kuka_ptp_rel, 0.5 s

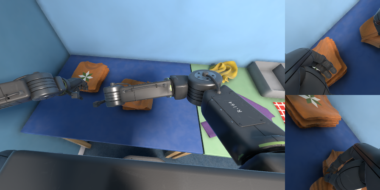R joints 71 -2 -100 95 32 -81 89, 423 162 854, 1 0 -100, 96 29 1, 0, tips 15 40 103, 16 52 105, 2 41 104, -11 41 102, -23 42 92. L joints 122 89 -143 137 42 -55 63, 404 307 917, -1 0 -100, -100 2 1, 40, tips 12 -13 104, 18 -66 105, 4 -65 105, -11 -66 102, -23 -68 92. Torso joints 720. Base. Head 4 57. Camera 123 8 1376, 54 4 -84, 8 -100 0

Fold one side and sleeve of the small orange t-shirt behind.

R: PTP_REL {A1 7.75, A2 -0.52, A3 -4.56, A4 1.19, A5 6.48, A6 1.02, A7 6.96}
L: PTP_REL {A1 0.03, A2 0.03, A3 0.02, A4 0.01, A5 0.05, A6 -0.02, A7 -0.05}
L: GRIP(39.8)
